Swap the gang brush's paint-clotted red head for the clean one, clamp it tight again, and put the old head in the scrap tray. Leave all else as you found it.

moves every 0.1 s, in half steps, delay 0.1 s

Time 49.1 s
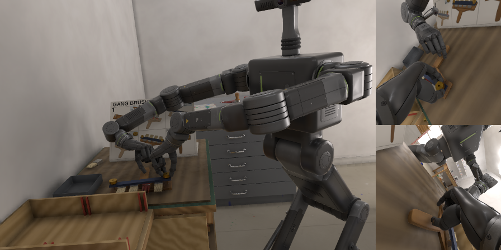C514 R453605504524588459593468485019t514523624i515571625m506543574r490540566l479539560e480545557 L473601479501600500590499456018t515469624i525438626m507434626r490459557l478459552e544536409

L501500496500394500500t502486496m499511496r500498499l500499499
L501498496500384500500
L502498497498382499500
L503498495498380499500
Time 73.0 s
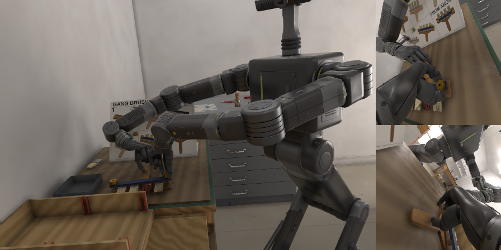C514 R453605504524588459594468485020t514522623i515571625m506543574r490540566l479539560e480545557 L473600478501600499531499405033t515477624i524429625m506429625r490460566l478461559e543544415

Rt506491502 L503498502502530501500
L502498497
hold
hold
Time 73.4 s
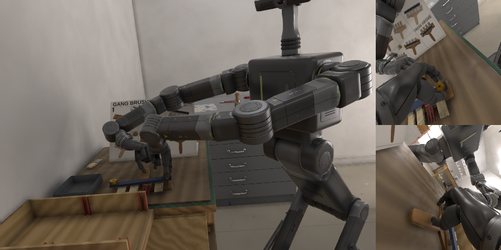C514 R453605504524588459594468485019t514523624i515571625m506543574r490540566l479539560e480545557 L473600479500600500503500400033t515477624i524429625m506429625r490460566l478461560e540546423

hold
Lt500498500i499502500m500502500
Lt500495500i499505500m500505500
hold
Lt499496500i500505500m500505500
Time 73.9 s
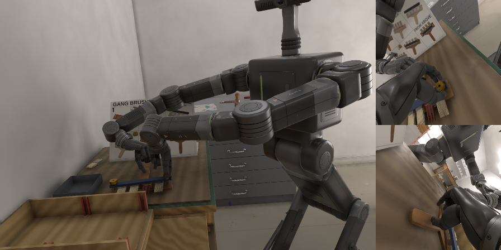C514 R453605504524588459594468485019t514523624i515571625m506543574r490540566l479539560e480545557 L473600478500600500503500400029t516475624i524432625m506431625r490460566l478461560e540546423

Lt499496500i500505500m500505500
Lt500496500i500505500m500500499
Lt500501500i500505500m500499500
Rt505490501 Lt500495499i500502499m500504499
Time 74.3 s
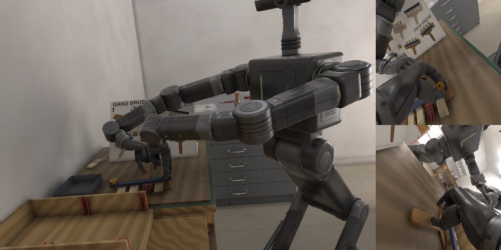C514 R453605504524588459594468485019t514523624i515571625m506543574r490540566l479539560e480545557 L473600479500600500503500400021t515472625i524437626m506435626r490460566l478461560e540546423

Lt501489497i499504498m500507498r500500498l501500497
Li499504498r500500497
L501498498500498500500t501488497i499505499m499507498
L501498498500472500500r500500497l501500497e509486467
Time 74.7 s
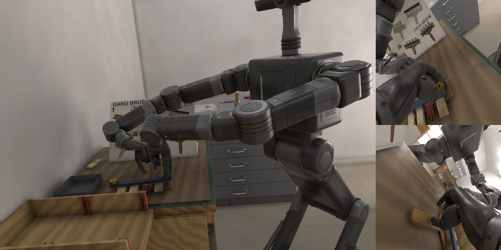C514 R453605504524588459594468485019t514523624i515571625m506543574r490540566l479539560e480545557 L473600478500600500503500400019t515470624i524438625m507435625r491460563l479461557e540546423

L501498498500438500500r500500497
L502498497500418500500i499506498l500500498
L501498498500420500500t501487496m500508497r499500497l500500498e518460447
L501498498500428500500t501485495i499508497m500509496l500500498
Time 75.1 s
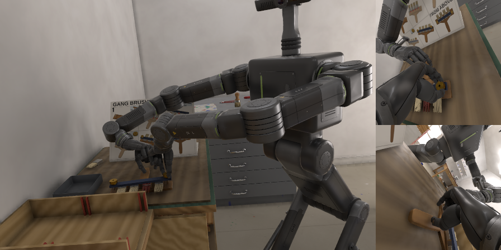C514 R453605504524588459594468485020t514523624i515571625m506543574r490540566l479539560e480545557 L473600478501600500544499410018t515470624i524438626m506435626r491460560l479461555e543542413

L501498498500432500500m500510496r500499497l500499498
L502498497502432501500t501485495r500499498l500499498e503456490
L504498498500432500500e498486499
L504500498500432500500r500499499l500499499e502524501
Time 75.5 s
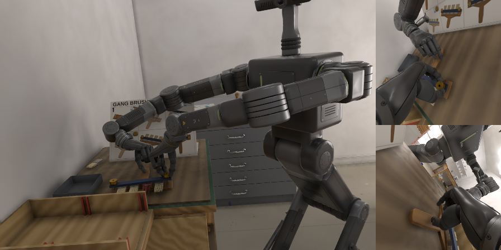C514 R453605504524588459593468485019t514523624i515571625m506543574r490540566l479539560e480545557 L473600479501600500580500440018t515469624i524438625m506435626r490459557l479460552e544532409

Rt506490501 L501500498499422502500e498552513
L501498498499406502500e493574534
L502498497498390499500t500486496i498509497r499498499e487582560
L502498497498384499500
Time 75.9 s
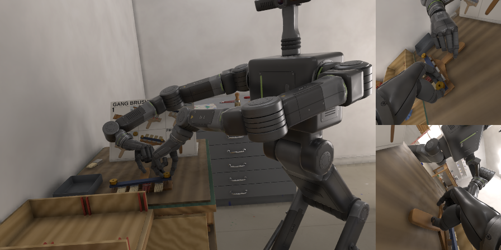C514 R453605504524588459594468485020t514523624i515571625m506543574r490540566l479539560e480545557 L473600479500600501600500495018t516469624i524438625m506435626r490459557l478459551e544541411

L502498497497382500500
L503498495497380500500e470506608
L505498496498398499500
L507498497498442499500
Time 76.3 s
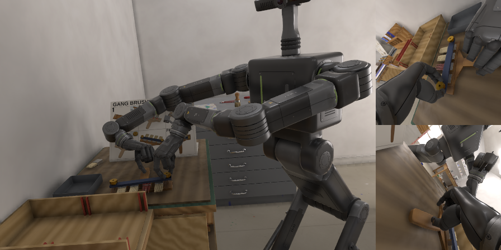C514 R453605504524588459594468485019t514523624i515571625m506543574r490540566l479539560e480545557 L472600479500600501572500570018t516470624i524438625m506436625r490457556l478459551e539549429

hold
Rt506490502
hold
Lt499487496i499507498m500508497
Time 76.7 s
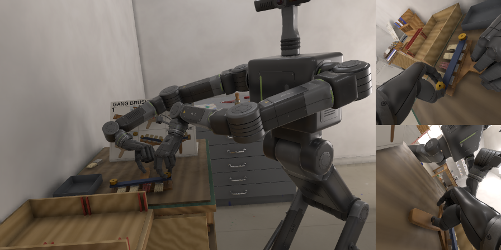C514 R453605504524588459594468485019t514523624i515571625m506543574r490540566l479539560e480545557 L472600479500600501560500580018t516470624i524438625m506436625r490457556l478459551e538549437

Lt499494499i499503499m500503499
L505498496498506499500t500501500i500499500m500499500
L504498498500540500500t500501500e505492462
L502500497500582500500t499502500i500499500m500499500
L504500498500608500500t499502500i500498500m500498500
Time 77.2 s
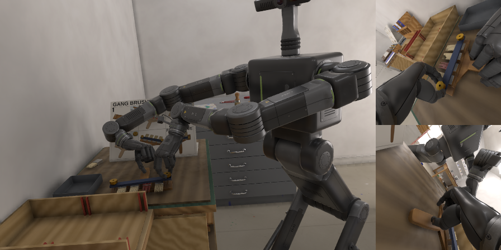C514 R453605504524588459594468485019t514523624i515571625m506543574r490540566l479539560e480545557 L472600479500600500568500574021t517471624i524436625m507434626r490457556l478459551e538549434

Rt506490501 L504498498500616500500t499504500i500495500m500495500e528486402
L503498500500616500500t499505500i499494500m500495500r500501502l501502503
L502498501500614500500t499503500i499495500r500502506l500502505
L502496501500602500500i500498500r500501504e518472454
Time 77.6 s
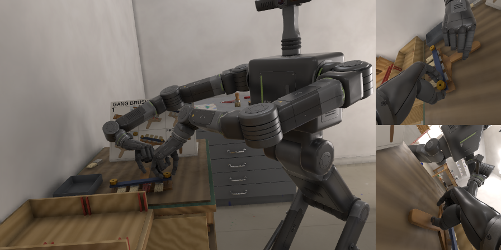C514 R453605504523588459594468485020t515523625i515571625m506543574r490540566l479539560e480545557 L473600478501600500600499505030t516476625i524431625m507430626r490457556l478459552e543546414

L502496501502586501500r500503504l500500502e504446473
L500496500502576501500r500502504l501500502e495442489
Rt505490500 L500496497502572501500e496472499
L500494497502570501500
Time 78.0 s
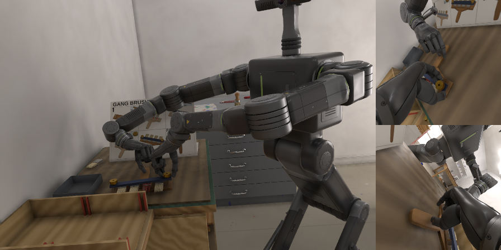C514 R453605504524588459594468485019t515523625i515571625m506543574r490540566l479539560e480545557 L473601478501600499583499444033t515477625i524429625m507429626r490461563l478461556e545538408

L500496500502570501500r500499501l500500502
Rt505490501 L502500501500574500500r500499501
L502498501500580500500r500499501
Rt505490502 L500498500500588500500
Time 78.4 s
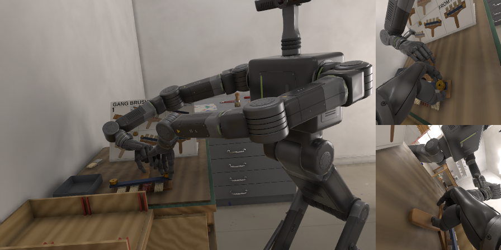C514 R453605504524588459594468485020t515522623i515571625m506543574r490540566l479539560e480545557 L473600478500600499546499411033t515477625i524429625m507429626r490460565l478461559e544542412

L502498501502568501500r500500501
Rt505491502
L502498497500508500500
L503498495
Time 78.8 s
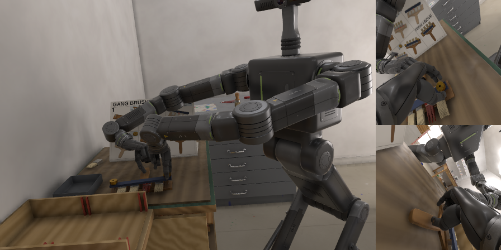C514 R453605504524588459594468485019t514523624i515571625m506543574r490540566l479539560e480545557 L473600479500600500503500400033t515477625i524429625m507429626r490460566l478461559e540546423

hold
Lt500496500i500504500m500505500
Lt500495500i500505500m500506500
Lt500495500i500505500m500506500
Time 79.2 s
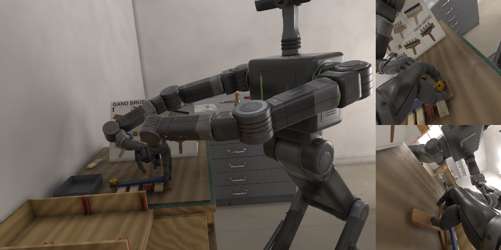C514 R453605504524588459594468485019t514523624i515571625m506543574r490540566l479539560e480545557 L473600478501600500503500400031t515476625i524430625m507430626r490460566l478461559e540546424

Lt499495500i500506500m500506500
Lt499495500i500506500m500501500
Lt499500500i500506500
Lt500497499i500502499m499503498
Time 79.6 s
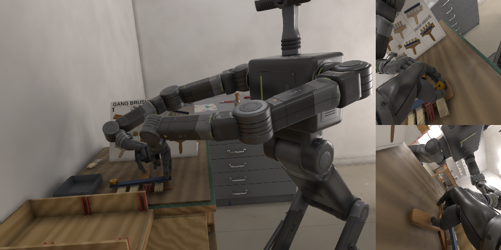C514 R453605504524588459594468485019t514523624i515571625m506543574r490540566l479539560e480545557 L473600478501600500503500400020t515471625i524437626m507435626r490460566l478461559e540546424

Lt501490497i499504498m499507497r500500499l501500499
Lt501485496i499506498m499509497r500500497l501500497
Lt501487496
Li499506498r500500497l501500497
L501496498500496500500t501487496r500500497
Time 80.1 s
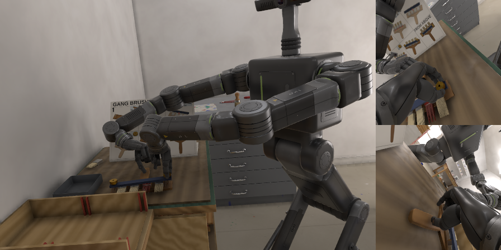C514 R453605504524588459594468485019t514523624i515571625m506543574r490540566l479539560e480545557 L473600478501600500503500400018t515470624i524438625m506436626r490460564l479461557e540546424

L501496498499484502500m500508497r500500497l501499498e502488480
L501496498499454502500t501486496i498506498r500500497l500500498
L501496498500424500500t501484496i498507498m500509497r500500497l500500498e524472429
Rt506490501 L501496498500416500500t501483495i498508498m500510497l500500498
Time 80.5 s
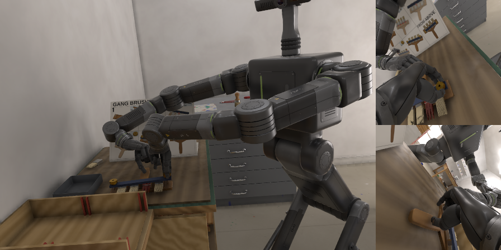C514 R453605504524588459594468485019t514523624i515571625m506543574r490540566l479539560e480545557 L473600478500600499517499401018t515470624i524438625m506436626r490460560l479460554e541544419

L501496498502424501500m500510496r500499498l500499498
L503496500502430501500i499509497
L503496500502432501500r500499499l500499499e500456490
L503496500500432500500e500486497
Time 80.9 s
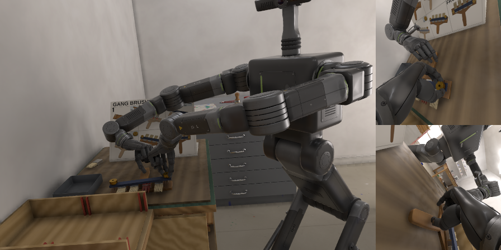C514 R453605504524588459594468485020t514523624i515571625m506543574r490540566l479539560e480545557 L473600478500600500566500425017t515469624i524438626m507435626r490460558l479460552e544535409

L503498500500430500500m499511496r500499499l500499499e502522501
L503496500500426500500e500550510
L502496497500412500500e495568528
L501498498498394499500r499498499e488574555
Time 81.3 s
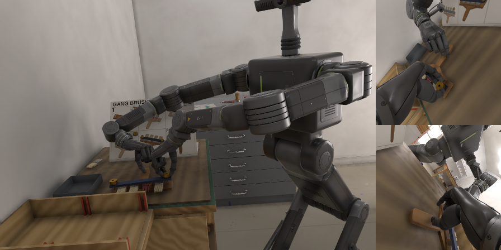C514 R453605504524588459594468485019t514523624i515571625m506543574r490540566l479539560e480545557 L473600479501600500594500465017t515469624i524438625m506435626r490459557l478458551e545538409

L501498498498384499500
L504498498497382500500
L504498498497384500500e469504603
L504498498498392499500
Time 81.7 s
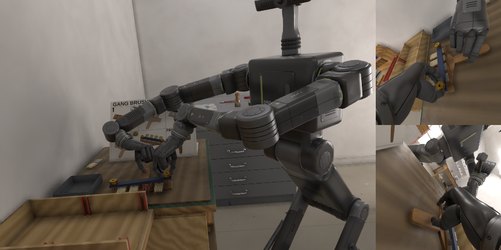C514 R453605504524588459594468485019t514523624i515571625m506543574r490540566l479539560e480545557 L472600479500600501591499541017t516469624i524438625m506436626r490457556l478458551e541549423

L504496498498428499500
L506494499t499483494
L505494496
hold
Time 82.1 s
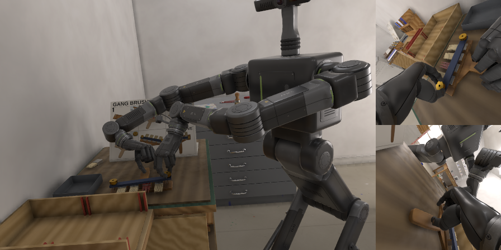C514 R453605504524588459594468485019t514523624i515571625m506543574r490540566l479539560e480545557 L472599479500600500559500581017t516469624i524438625m506436626r490457556l478458551e538549437

hold
hold
R504502501 L503492500
R504494501 L506484499t498483495m500510496
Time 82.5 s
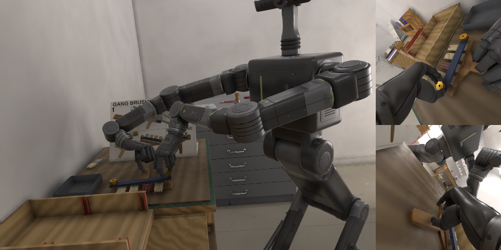C514 R453605504524588459594468485019t514523624i515571625m506543574r490540566l479539560e480545557 L472599478500600500559500581017t516470624i524438625m506436626r490457556l478458551e538549437

R503476500503502500500 L510472497500504503500
R501462496505506496500 L515466496501510506500
R501454481510514490500t499501500 L525470489501518513500e507488449
R500458468515522486500t496507499 L536480484500524517500
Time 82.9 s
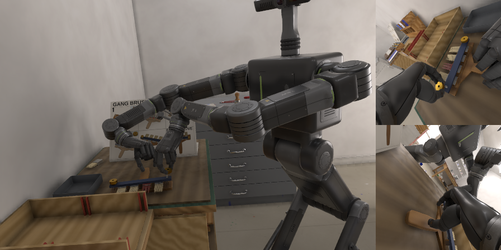C514 R452601504524589461593467483028t520514625i515571625m506543574r490540566l479539560e480543558 L474595478498600501561501579017t513470624i524440625m506436626r490457556l478458551e538547434

R499466460519526484500t496508499 L544492480502528518500
R499472460520528485500 L544498482502528518500t502482495i499505499
R501478464520530485500 L544502482499528519500
R504480466520530485500 L543506484498528520500
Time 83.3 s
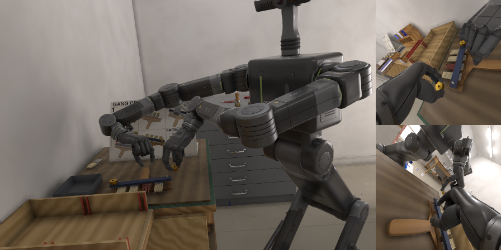C514 R452595497527591467584461463021t516521624i515571625m506543574r490540566l479539560e480542555 L481592474485599503574509567017t513470624i524440625m506436626r490457556l478458551e542547419

R506480467522530486500e502504501 L543508484498528520500
R507482466521528488500e502508501 L542512483496528519500
R510484468521530488500e503510510 L540512482496526519500
R514486470521530488500e502508514 L536514484496522517500
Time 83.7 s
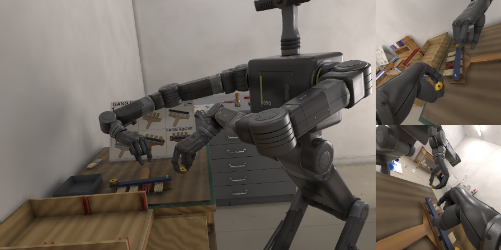C514 R452591490531592475570461440021t516522624i515571625m506543574r490540566l479539560e480542556 L488594471472596505584522550017t514469624i524440625m506436626r490457556l478458551e549549406

R514486473521530491500 L528508488496516512500t503483494i498506497
R519488474521528491500 L519506494497510508500
R523492477523530492500 L510500497499506504500
R528494478523530492500
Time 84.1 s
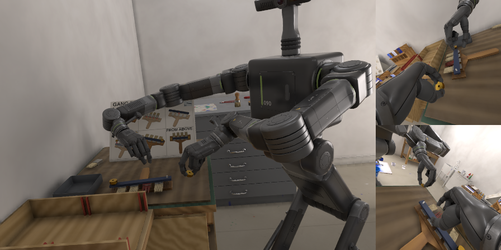C514 R455589485533593483553467422021t516522624i515571625m506543574r490540566l479539560e480542559 L494596468464593506587531539017t515469624i523439625m506436626r490457556l478458551e553550399

R533496482523530492500 L503498500
R539500483523530492500
R541502487522530493500
R541502487522528493500
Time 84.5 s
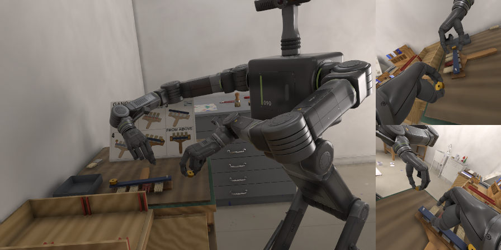C514 R461589481536593491533479408021t515522624i515571625m506543574r490540566l479539560e481539565 L494597469463593507587532538017t515469624i523439625m506436626r490457556l478458551e554550399

R544504487523528495500
R544508487523528495500e502476514
R537518489520524497500
R527526492514518498500
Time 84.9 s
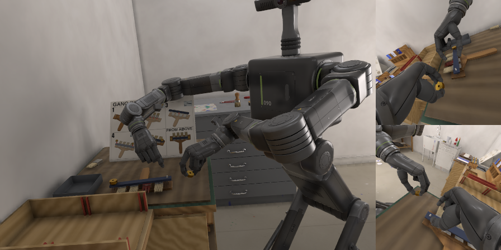C514 R470590479539592499513493401021t515522624i515571625m506543574r490540566l479539560e482535569 L494597469463593507587532538017t515469624i523439625m506436626r490457556l478458551e554550399

R515526496508510499500
R506516499
R503508500
Lt501483495i499506499m500511495
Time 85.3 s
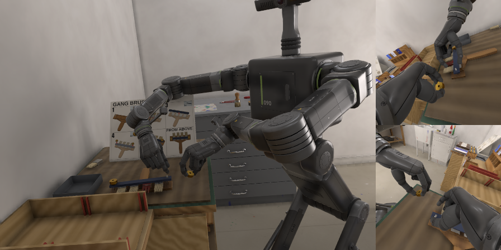C514 R473595478541591502504500400021t515522624i515571625m506543574r490540566l479539560e482535569 L494597469463593507587531538017t515469624i523439625m506436626r490457556l478458551e554550399

hold
hold
hold
R500508503
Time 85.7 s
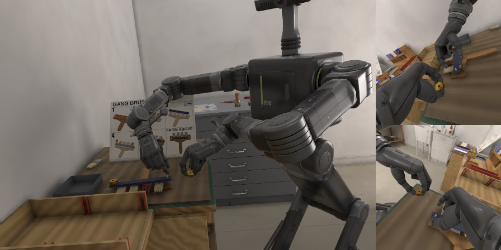C514 R473596478541591502504500400021t515522624i515571625m506543574r490540566l479539560e482535569 L494597469463593507587532538017t515470624i523439625m507436626r490457556l478458551e554550399

R498520503
R498532503
R500536500
R503530500
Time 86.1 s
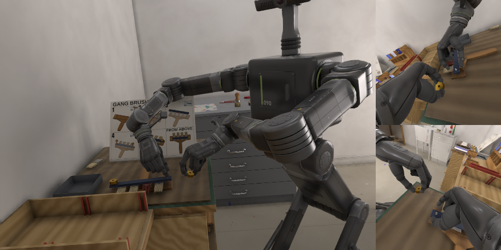C514 R472600478541591502504500400021t515522624i515571625m506543574r490540566l479539560e482537569 L494597469463593507587532538017t515470624i523439625m507436626r490457556l478458551e554550399

R503516500
hold
R503500500
R503498500
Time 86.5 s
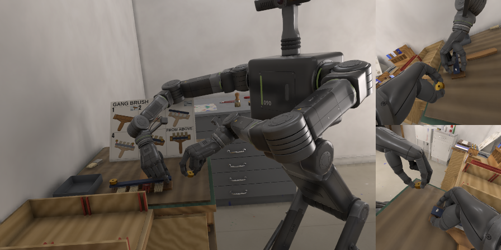C514 R472605479541591502504500400021t515522624i515571625m506543574r490540566l479539560e482540568 L494597469463593507587532538017t515470624i523439625m507436626r490457556l478458551e554550399

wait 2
Rt499504500i500496500
hold
Rt500504500i500496500
Rt500504500i500496500
Rt500504500i500496500
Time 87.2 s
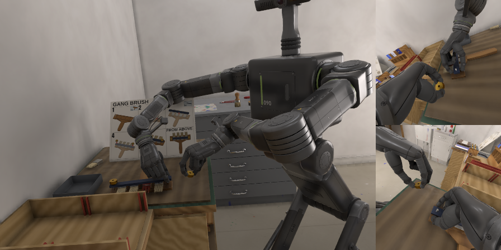C514 R472605479541591502504500400015t515525624i515568625m506543574r490540566l479539560e482540568 L494597469463593507587532538017t515470624i523439625m507436626r490457556l478458551e554550399

Rt500504500i500496500
Rt500504500i500496500
Rt500503499i500497499
Rt500507498i501493498m500500498r500500498l500500498
Rt501511497i502489497m500500497r500500497l501500497
R503494500m500500497r500500497
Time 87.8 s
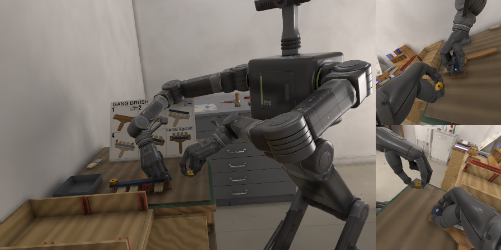C514 R472604479541591502504500400010t515529624i515564625m506543574r490540566l479539559e482540568 L494597469463593507587532538017t515470624i523439625m507436626r490457556l478458551e554550399

R503490500t501511497i502489497m500500497r500500497l501501497
R501480498m500500497r500500497
R500470500m500500497r500500497l500500498e497482500
R497468510500492500500m500500497r500500497l500500498
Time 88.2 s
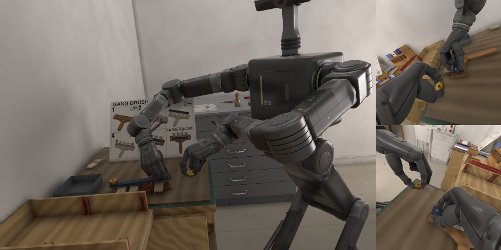C514 R472603479541591502504500400009t515530624i516564625m507544570r490540562l479540555e482539568 L494597469463593507587531538017t515470624i523439625m507436626r490457556l478458551e554550399

R498478530500480500500
R495490545500472500500i501489497m500500497r500501497l500501498
R493496551500468500500
R490498552500466500500m500500497l500501498
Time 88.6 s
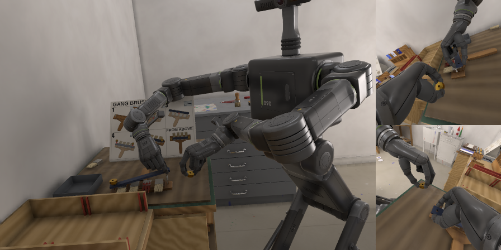C514 R471599484540591506516500401009t515530624i516564625m507544567r490540559l479540553e482537569 L494597469463593507587532538017t515470624i523439625m507436626r490457556l478458551e554550399

R486500551500466500500m500501498r499501499
R484504550502466501500
R483510549502466501500
R484516540500472500500m500501499r500502499e494502481
